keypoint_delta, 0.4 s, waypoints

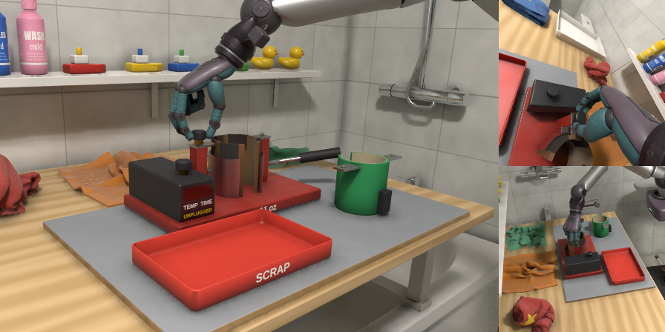R -84 166 827, 2 100 2, -98 2 -22, 22, tips 15 28 124, 23 64 125, 6 66 125, -10 41 57, -21 41 52. Camera 324, 1 26 96, 100 -4 0

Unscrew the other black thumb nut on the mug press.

R500498505469502511524500483t499515496i500496499m500493498r499501499l500501499
